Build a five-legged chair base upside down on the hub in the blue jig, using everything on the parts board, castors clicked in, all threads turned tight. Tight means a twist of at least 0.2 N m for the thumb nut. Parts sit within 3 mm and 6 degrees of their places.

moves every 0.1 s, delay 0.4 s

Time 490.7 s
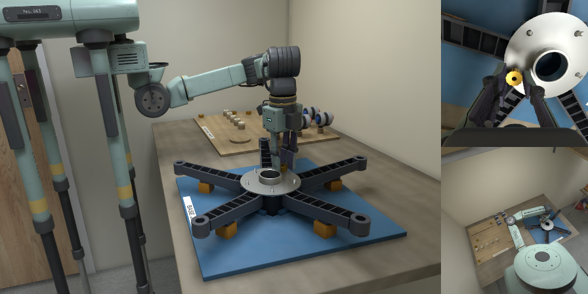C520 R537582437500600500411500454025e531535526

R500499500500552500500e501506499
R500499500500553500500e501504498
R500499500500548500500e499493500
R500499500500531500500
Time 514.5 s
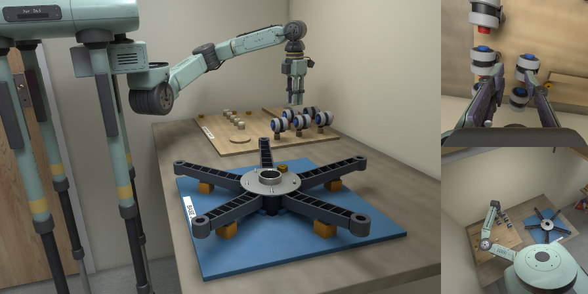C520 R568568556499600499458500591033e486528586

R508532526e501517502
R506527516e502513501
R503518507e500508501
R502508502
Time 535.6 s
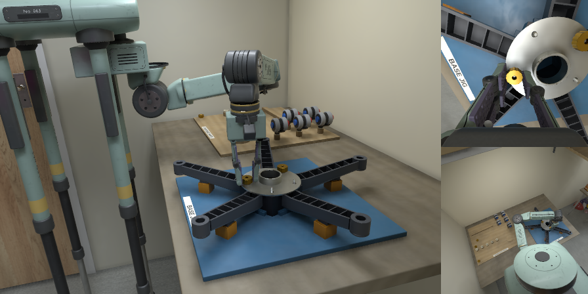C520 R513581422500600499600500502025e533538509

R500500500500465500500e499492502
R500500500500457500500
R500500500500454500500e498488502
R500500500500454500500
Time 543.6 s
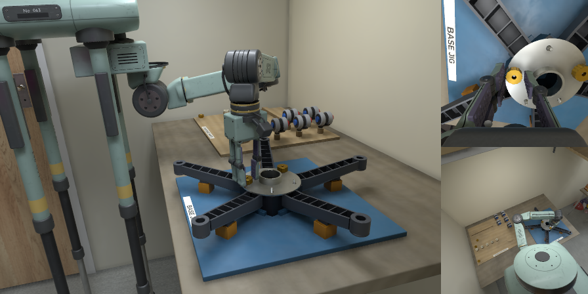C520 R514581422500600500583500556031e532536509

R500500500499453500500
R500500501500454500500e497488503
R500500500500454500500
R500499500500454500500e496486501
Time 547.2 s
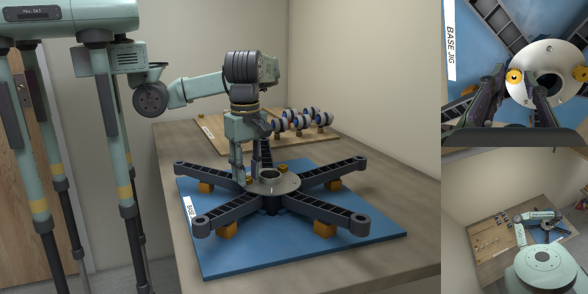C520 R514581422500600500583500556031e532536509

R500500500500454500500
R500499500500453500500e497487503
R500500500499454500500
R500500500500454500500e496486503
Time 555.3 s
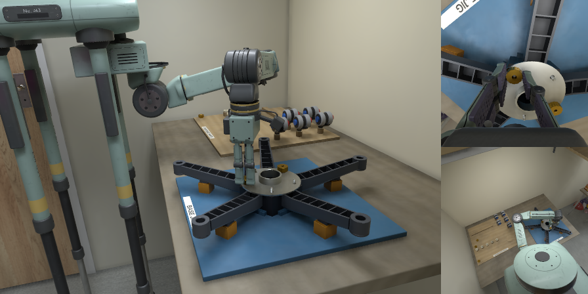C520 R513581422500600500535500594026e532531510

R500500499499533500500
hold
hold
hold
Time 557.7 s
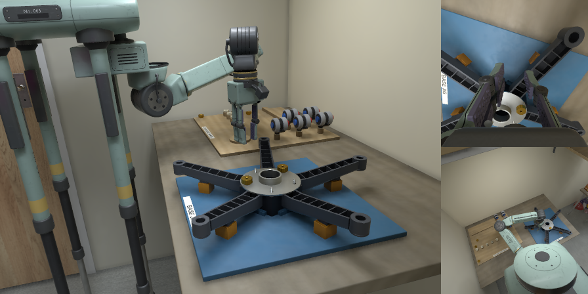C520 R517570465500600499584500554033e520527551

R505503564500480500500e441507542
R505504563500480500500e444512534
R506504563501481500500e440499526
R506505564501481500500e440497520
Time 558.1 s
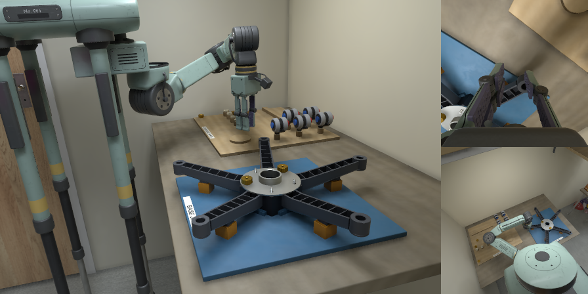C520 R519570493500600499563501577033e499527576

R505506564501480500500e448505515
R506507564501480500500e455512512
R506507564501480500500e461511508
R505507563501481500500e466509505
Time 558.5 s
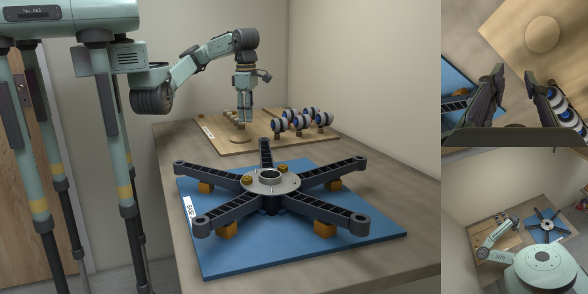C520 R521572522500600499538501593033e472530592

R506507562501481500500e472508503
R506508564501480500500e478506501
R506509563501481500500e482506501
R506509563501481500500e488507501
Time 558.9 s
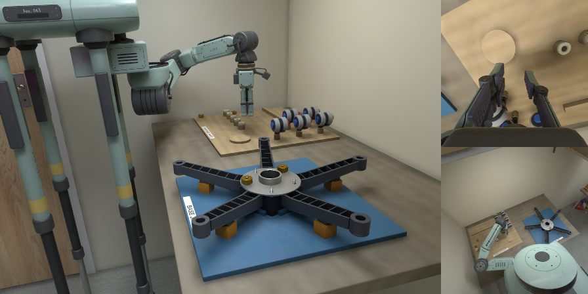C520 R523575550500600499508501600033e451533598

R506509561501481500500e495504500
R507510564501480500500e497503500
R507510563501480499500e503505501
R507510562501481499500e506503501
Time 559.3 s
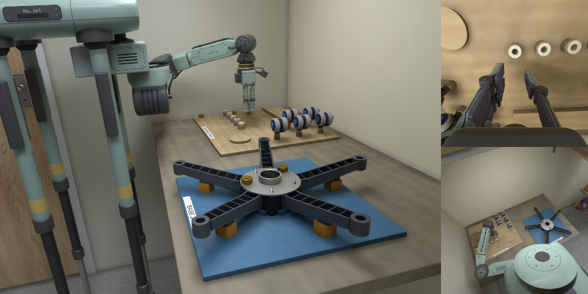C520 R525578578500600499479501598033e440537598

R506510559501482500500e512503501
R506509553502484500500e515504501
R505508541502487500500e512501500
R504505525501492500500
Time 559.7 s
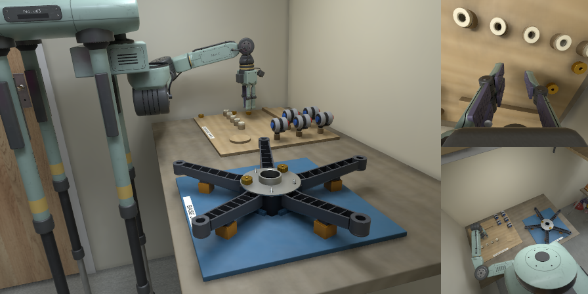C520 R527582606500600498450502587033e438539599

R503502514501495500500
R502501505
hold
hold
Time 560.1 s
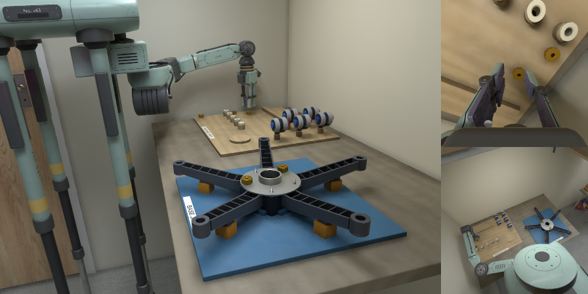C520 R528586627500600499432501574033e443540599

hold
R501500500
R501502500500500500505
R501504500
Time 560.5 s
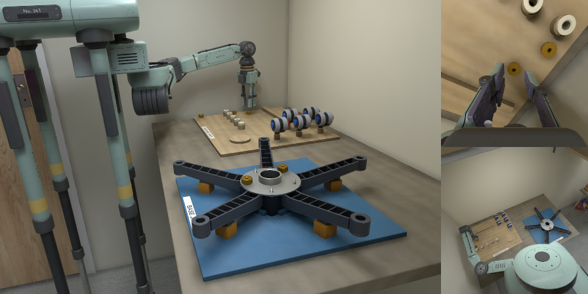C520 R529586629500600500430500572033e445540599

R501508500500501500500
R501513500
R501515500
R500515500
R500512500
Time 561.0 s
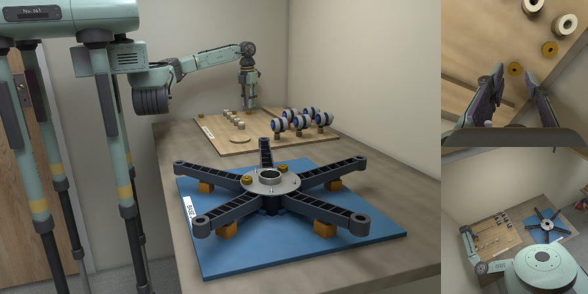C520 R529587629500600500430500572038e445541599

R500508500
R500504500
hold
hold
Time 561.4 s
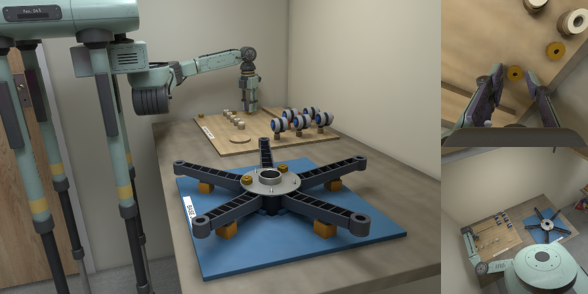C520 R530593629500600500431500572038e445544599

R500500501500500500462
hold
R500500500
hold
hold
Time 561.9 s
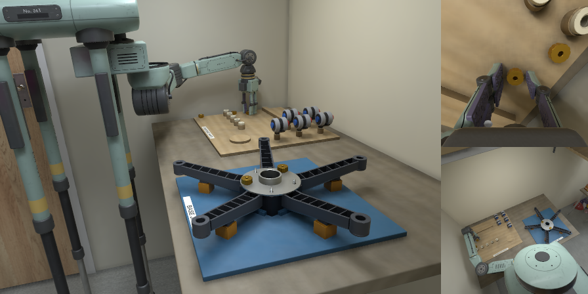C520 R530595629500600500431500572038e445545599

hold
hold
hold
R500499500
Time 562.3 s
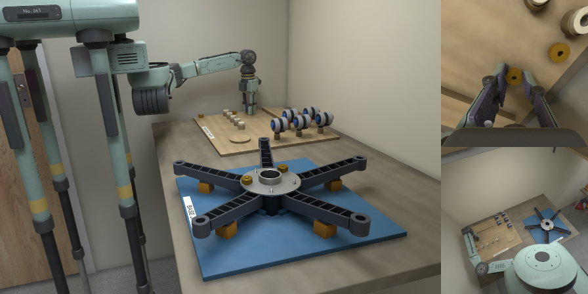C520 R530595629500600500431500572026e445545599

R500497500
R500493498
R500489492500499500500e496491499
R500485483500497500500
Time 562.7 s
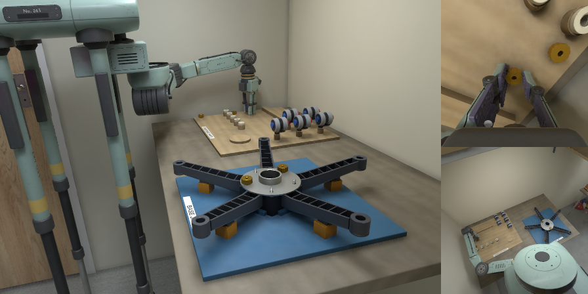C520 R530595629500600500431500572025e445545599

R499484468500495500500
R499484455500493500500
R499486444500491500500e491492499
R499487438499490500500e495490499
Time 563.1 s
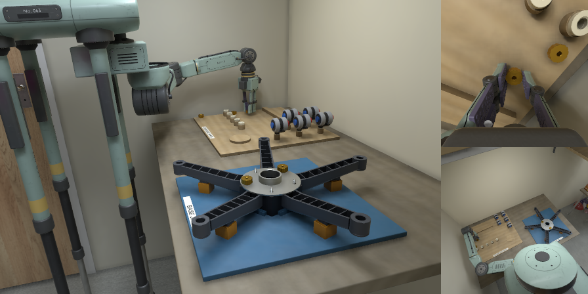C520 R530593628500600500430500572025e444543599

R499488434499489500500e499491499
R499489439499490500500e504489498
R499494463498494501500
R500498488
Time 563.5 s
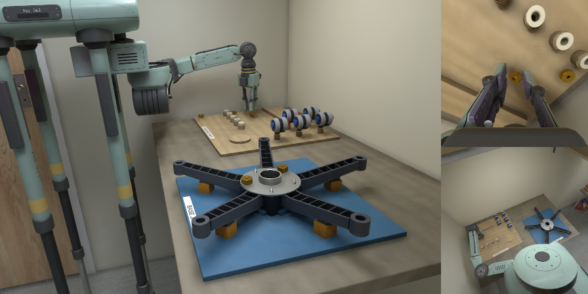C520 R529586609501600501423500564024e440540599

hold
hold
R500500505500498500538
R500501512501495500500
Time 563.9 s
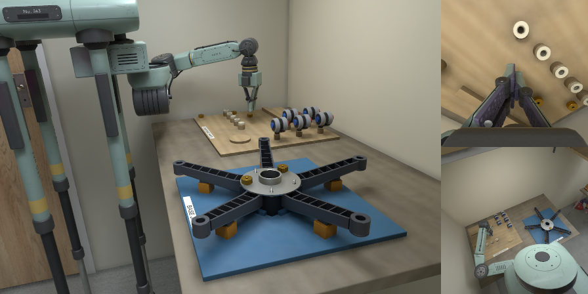C520 R529581586500600501416500554000e440536598

R501502523500491500500
R501503532500487500500
R501505540500484500500e499500500
R502507544500482500500e501500500
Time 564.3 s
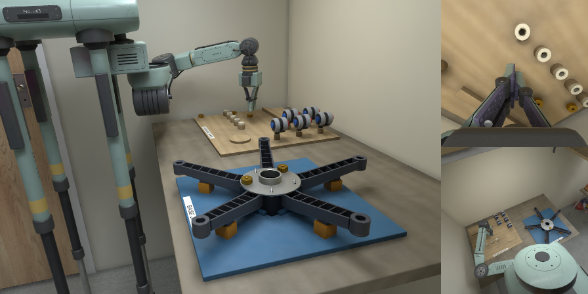C520 R529581586500600500415500552000e441536598

R502507542500483500500e502501500
R501508535500486500500
R501506525501490500500
R500504515501494500500
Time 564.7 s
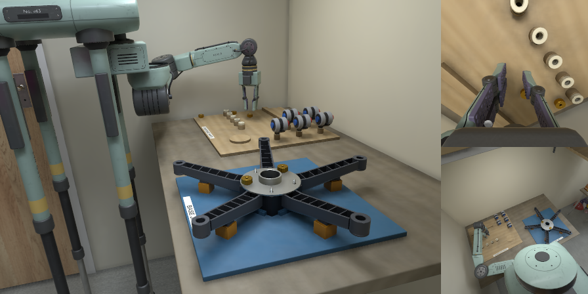C520 R529583599500600500407500535031e440537598

R500502507
hold
hold
hold
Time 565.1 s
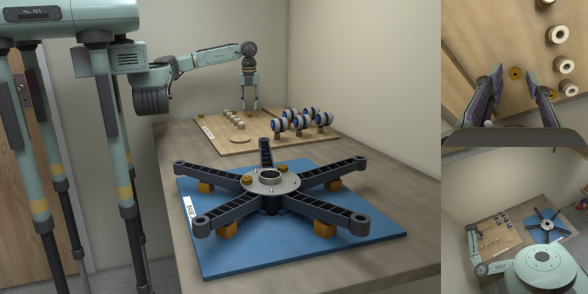C520 R530586615500600499401500514038e442538599

R500504500
R500509500500499499500
R500515501
R500519501
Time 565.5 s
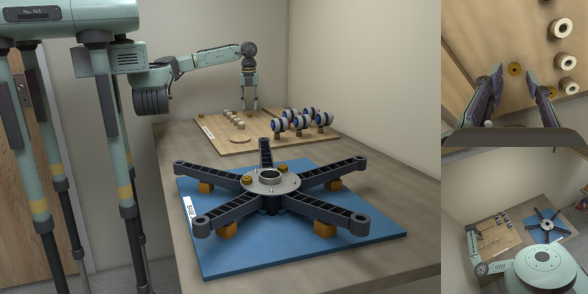C520 R530586617500600500401500512038e442538599

R500516500e500506501
R500510500e499500500
hold
R500501500
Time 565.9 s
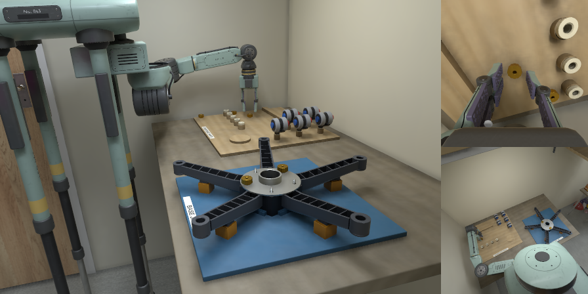C520 R530590617501600500401501511038e442541599

hold
hold
R500500500500500500462
hold
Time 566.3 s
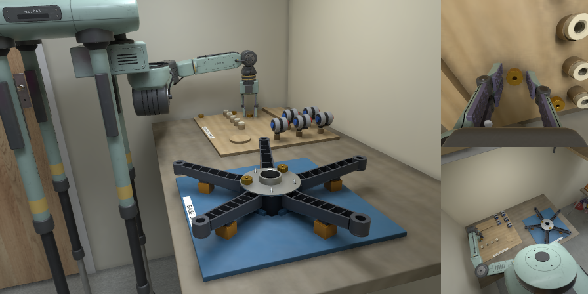C520 R530595617501600500401501511038e441542599

hold
hold
hold
hold
hold
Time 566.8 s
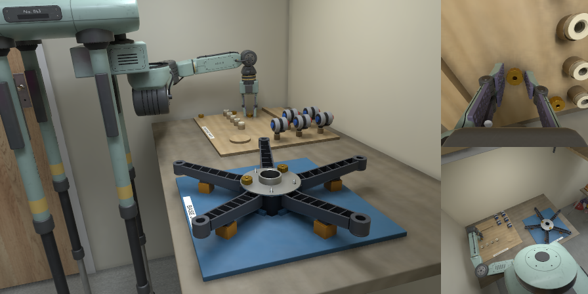C520 R530595617501600500401501512029e441542599

hold
hold
hold
R500498500
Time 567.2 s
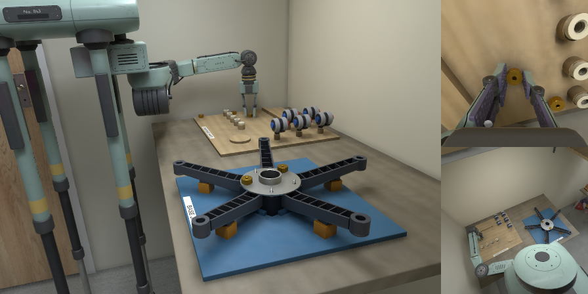C520 R530595617501600500401501511025e441542599

R500495500
R500491495
R500487488500499500500
R500484475500498500500
